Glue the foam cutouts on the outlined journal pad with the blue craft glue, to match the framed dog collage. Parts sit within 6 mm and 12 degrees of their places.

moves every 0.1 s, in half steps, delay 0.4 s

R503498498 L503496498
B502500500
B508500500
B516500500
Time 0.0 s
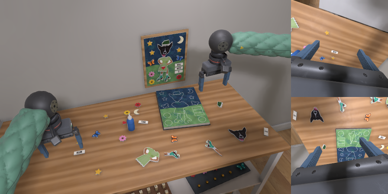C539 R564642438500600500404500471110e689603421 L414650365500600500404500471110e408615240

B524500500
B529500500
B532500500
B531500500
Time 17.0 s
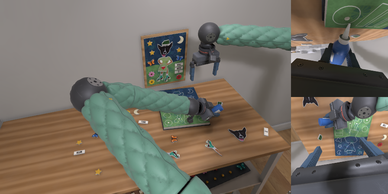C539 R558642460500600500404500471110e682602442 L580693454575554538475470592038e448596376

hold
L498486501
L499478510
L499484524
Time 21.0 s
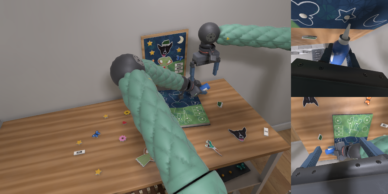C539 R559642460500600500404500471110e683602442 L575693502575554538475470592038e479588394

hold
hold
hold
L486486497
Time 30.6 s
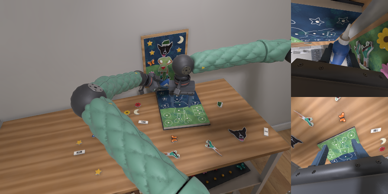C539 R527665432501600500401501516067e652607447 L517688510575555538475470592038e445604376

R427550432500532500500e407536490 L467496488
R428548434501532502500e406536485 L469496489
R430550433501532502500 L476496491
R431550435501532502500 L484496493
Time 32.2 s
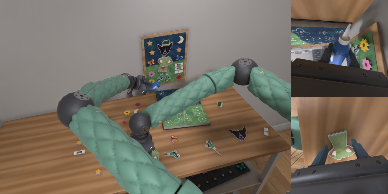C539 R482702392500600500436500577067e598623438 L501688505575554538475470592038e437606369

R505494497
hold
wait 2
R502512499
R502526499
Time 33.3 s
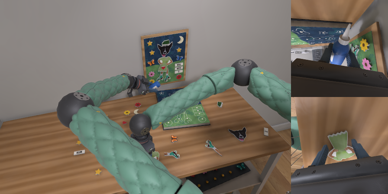C539 R483704392500600500436500577067e598625438 L501688505575554538475470592038e437606369

hold
hold
R502500499
R502502499
R503502498
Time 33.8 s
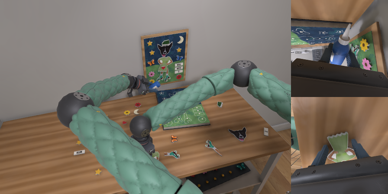C539 R483706392500600500436500577067e598626438 L501688505575554538475470592038e437606369

R503502498
R502502499
R502504499
R502504499
R503504498
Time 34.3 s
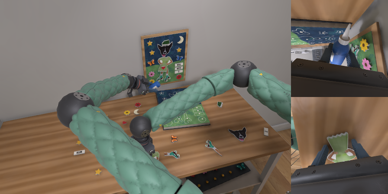C539 R483707392500600500436500577067e597626438 L501688505575554538475470592038e437606369

R503502498
R502496499
hold
hold
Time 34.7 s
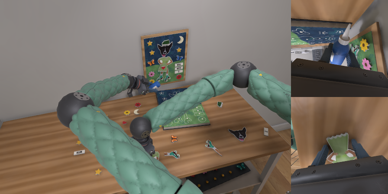C539 R483708392500600500436500577067e597627438 L501688505575554538475470592038e437606369

R503498498
hold
hold
R502496499500502500500
R502494499
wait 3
R502496499500500500480
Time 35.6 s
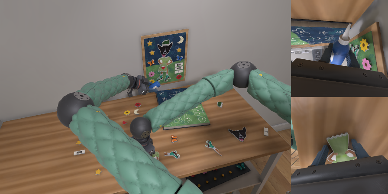C539 R483708392500600500437500577067e597627438 L501688505575554538475470592038e437606369

hold
hold
hold
hold
hold
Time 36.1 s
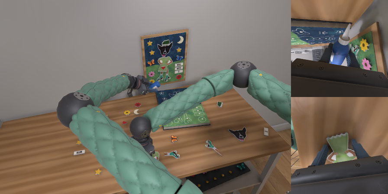C539 R483708392500600500437500578057e597627438 L501688505575554538475470592038e437606369

R504480500
R509462506500496500500
R525446532500488500500
R543442561500480500500
R559456583500476500500 L503496498
R564480592500474500500
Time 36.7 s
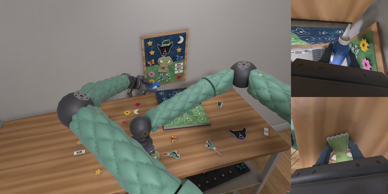C539 R483707392500600500437500578051e598626438 L501688505575554538475470592038e437606369

R565494596500474500500
R566496598500474500500
R568496597500476500500
R569496599500476500500
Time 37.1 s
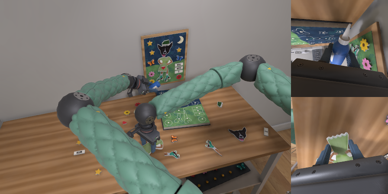C539 R490697403500600500428500570051e608621442 L501688505575554538475470592038e437606369

R569498599502474499500
R568498597502474499500
R566498595500474500500e563506506
R566496595500476500500
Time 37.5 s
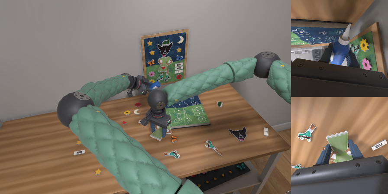C539 R503696423500600500417500555050e626621446 L501688505575554538475470592038e437606369

R568496597500476500500
R565498594500476500500
R560502585500478500500
R549504571503482501500
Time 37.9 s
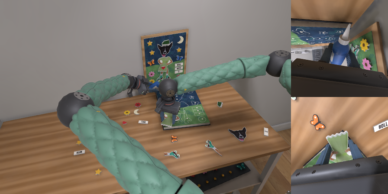C539 R516697443500600500408500539050e641622448 L501688505575554538475470592038e437606369

R533508545503488501500
R520510525502492499500
hold
R503502501
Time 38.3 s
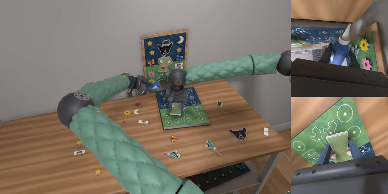C539 R529697463500600499403500524050e654623449 L501688505575554538475470592038e437606369

R502498499
hold
R502498499
R503506501
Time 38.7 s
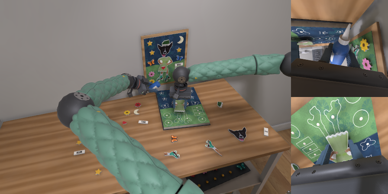C539 R533699470500600500401500517050e657624449 L501688505575554538475470592038e437606369

R503514505
R503516505
R501512502499500503500
R502506499
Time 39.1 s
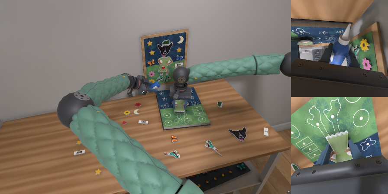C539 R533699470500600500401500517050e657624449 L501688505575554538475470592038e437606369

R503502498
hold
hold
R502496499
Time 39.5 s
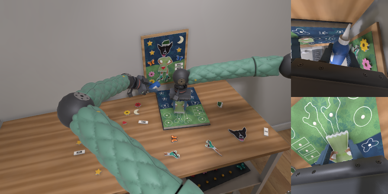C539 R533703471500600500401500517050e657626449 L501688505575554538475470592038e437606369

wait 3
R503496498500500500512
R503498498
R503500498
hold
hold
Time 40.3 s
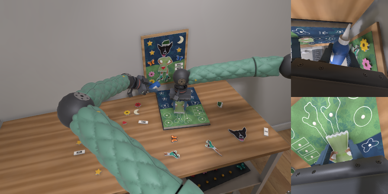C539 R533703471499600500401499517050e657627449 L501688505575554538475470592038e437606369

hold
R500482493500498500500 L515496490
R497468483500490500500 L529496482
R486460452500468500500 L550496467
R476466420500446500500 L561494457
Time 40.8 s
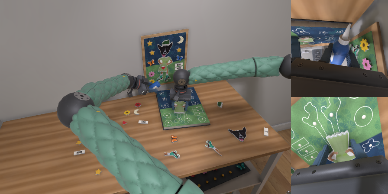C539 R534703471500600500401500517062e657627449 L501688505575554538475470592038e437606369

R470480399500434500500 L569496452
R468490392500432500500 L572498453
R468498395500434500500 L571498456
R468498395500432500500e451504500 L573496454
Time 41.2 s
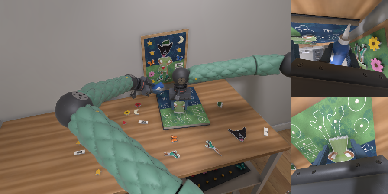C539 R532698465500600500400500503062e657624449 L508688501575554538475470592038e436604368

R469498394500432500500 L572496453
R468496392500432500500 L571496451
R468496392500432500500 L571496451
R468496395500434500500 L570498454
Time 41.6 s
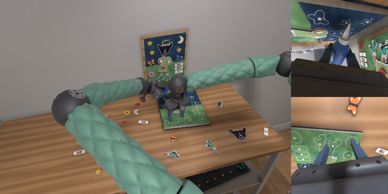C539 R525696443500600500410500456062e651624449 L522688491575554538475470592038e436601366

R469498397498434501500 L570502454
R468502395498432501500 L570506454
R473512408500440500500e438514491 L560512460
R481522427500450500500e448518492 L546518469
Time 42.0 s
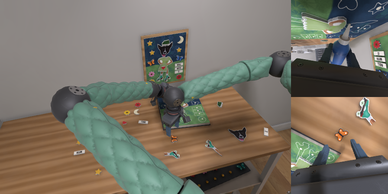C539 R518696422500600501441500419062e641623448 L536688482575554538475470592038e436597365

R490524457500466500500e469520496 L528520480
R496518479498478501500 L516514492
R500512493 L505510497
R502502499500498500500
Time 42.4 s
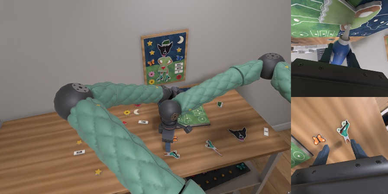C539 R512698402500600501482501402062e629624447 L549690474575554538475470592038e439596367

R502496499
hold
hold
hold
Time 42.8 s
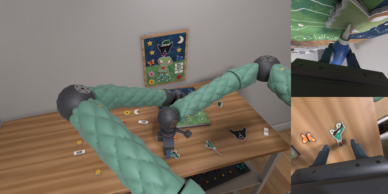C539 R511702398500600500495500400062e625626446 L552694472575554538475470592038e439598369

L504498500
L503500498
L502502499
L502502499
L502500499
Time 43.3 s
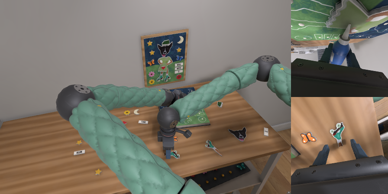C539 R511702398500600500495500400062e625626446 L551693472575554538475470592038e439598369

L502496499
hold
hold
hold
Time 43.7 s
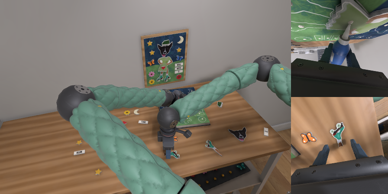C539 R511702398500600500495500400062e625626446 L551694472575555538475470592038e439599369

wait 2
R501508497500500500467
R500520496
R501524494
R502518496
R502512499
R502506499
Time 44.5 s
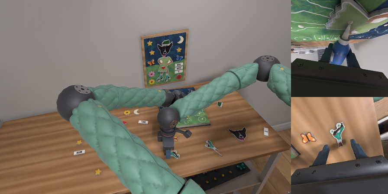C539 R511703398500600500495500400062e625626446 L551694472575554538475470592038e439599369

hold
hold
hold
R502496499500500500481
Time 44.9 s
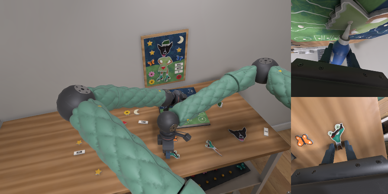C539 R510707398500600500495500400029e624629446 L551694472575554538475470592038e439599369

hold
hold
hold
hold
hold
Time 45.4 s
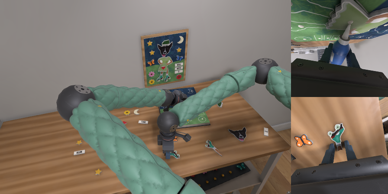C539 R510708398500600500495500400022e624629446 L551694472575554538475470592038e439599369

L502482496
L498464497503500501500
L479442492517504508500
L458432486535510518500
L432442479553516528500
R501494497 L415466473564518535500
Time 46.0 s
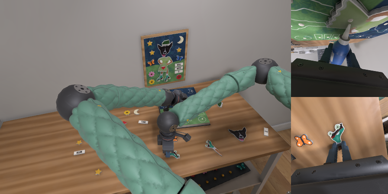C539 R510708398500600500495500400013e624629446 L551692472575554538475470592038e439598369

R502484499501502502500 L408486473567518539500
R503470505501508502500 L403492473567516543500
R511452526500528500500 L405494472563516548500
R522444547500552500500 L407494471561514549500
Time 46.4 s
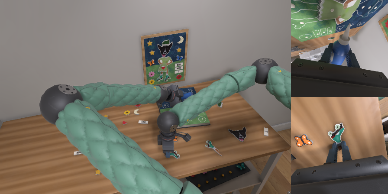C539 R510707398500600500495500400013e624629446 L541681469570553547488443582038e433591359

R530454571500566500500 L407494471559514553500
R532474581500568500500 L404494470558512556500
R533490588500566500500 L407494471555510558500
R534496589500568500500e550500504 L404496470553510559500
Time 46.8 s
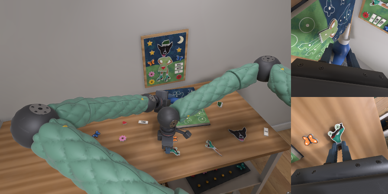C539 R511701401500600500482500402013e626627447 L521680464561548563520414547038e421593342

R534498592500570500500 L403494469551510563500e477504441
R534498589500568500500 L403494469547508565500e468528433
R532494586500564500500 L407494471543504565500e462548432
R531498580500562500500 L412502472539502563500e462564432
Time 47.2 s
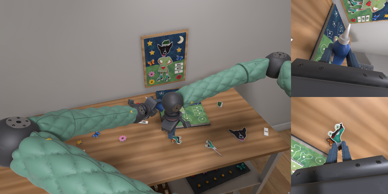C539 R517696418500600500439500421013e637624448 L501680458549542577556418509038e415590327

R531498584503564501500 L418518474539502566500e467568443
R532498586503566501500 L426540476538502568500e472576459
R531500580500560500500 L447554483528500556500e476584477
R526506569500552500500 L470558490517500534500e481586493
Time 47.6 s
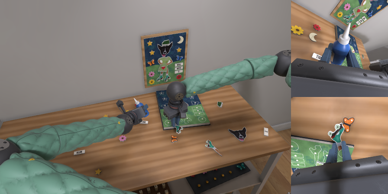C539 R524696436500600499409500458013e647623449 L481680452535534587586452484038e409592312

R520510547500536500500 L490544495507500515500e488568500
R512510528503524501500 L497528495e494548506
R507508507501512502500 L502510496501500502500e498528508
R503498501 Le500512512
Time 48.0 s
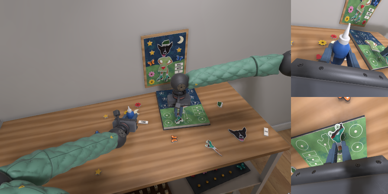C539 R529697453500600499400500500013e654623449 L467688448524527593597495477038e404606301

R503498498500500500500 L503496498
hold
R501498497
hold
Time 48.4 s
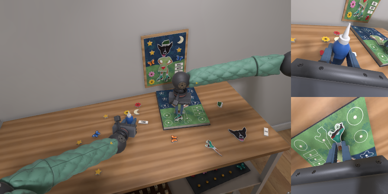C539 R531699458499600500401499516013e657624449 L466694447522526594597500477038e402615299

hold
R501496497 L504494500
hold
L503494498
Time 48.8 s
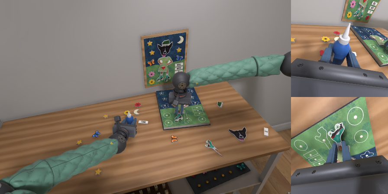C539 R531699458500600500401500516013e656624449 L466694447522526594597500477038e402616299

hold
hold
R503506498500502500500 L503506498
R505514497500504500500 L503514498e500526514
R503518498e489524502 L502516499e498534508
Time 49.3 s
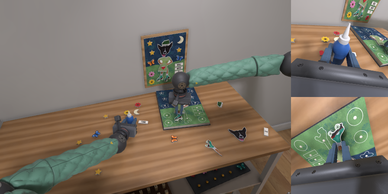C539 R531699458500600500401500516013e656624449 L466694447522526594597500477038e402615299

R502512499 L502512499e498534504
R503510498 L502508499e499530506
L502500499e500522507
Le500514507
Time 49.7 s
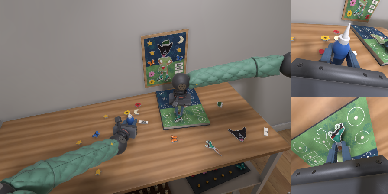C539 R531701458500600500402500517013e656624449 L466696447522526594597500477038e402617300

hold
hold
hold
L502496499
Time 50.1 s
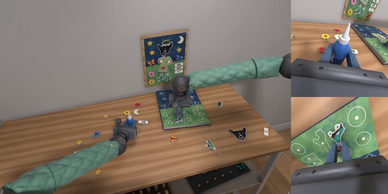C539 R531703458500600500402500517013e656626449 L466698447522525594597500477038e401622298

hold
hold
R502498499
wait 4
R502498499500502500512 L503496498500500500525
hold
L503498498e501514509
L503500498e500516507
Le500514507
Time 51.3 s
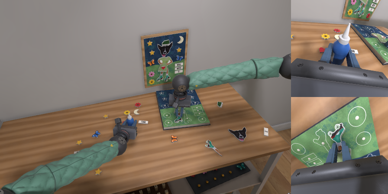C539 R531703458500600500402500517013e656627449 L466698447523526594597500477038e401622298

hold
R503498498
hold
L502496499
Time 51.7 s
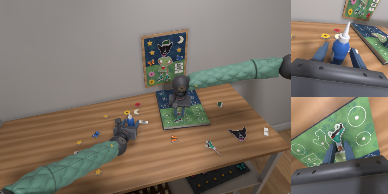C539 R531703458500600500402500518025e656627449 L466699447522526594597500477063e401623298

R502496499500500500518
R502492499 L500492488
R501486497 L496488474e495520473
R499478491 L491480451e492532441
R497472480500498500500 L487472430e491542409
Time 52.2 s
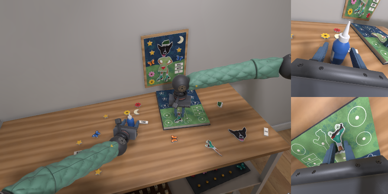C539 R531703458500600500402500518025e656627449 L466699447523526594597500477063e401624298

R495472473 L483464428497498499500e496528411
R495480470500498500500 L485462439491496496500e499506427
R495486473500498500500 L493458455485498495500e503484451
R495492477 L494466471481498493500e503474475
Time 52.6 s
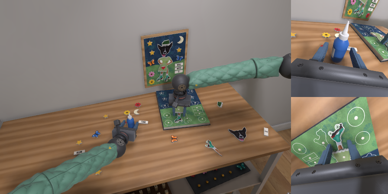C539 R531701457500600500402500518043e656626449 L465697442522526594597500477063e400626290

R496496479500498500500 L488474491479496492500e502464499
R496494482 L484478505478494490500e502446522
R496496479500498500500 L483480511476492491500e503440531
R496494479 L481480512476492491500e505436539
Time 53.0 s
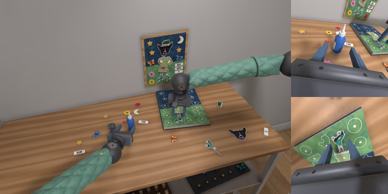C539 R530697452500600500401500517043e655624449 L462690430521531593598496479063e399628272

R497494476 L477488519472492489500e507436550
R494494475501498502500 L471498530469488489500e510438569
R494500471 L471510537465486489500e512440580
R493496469500498500500 L468510546462484488500e517434595
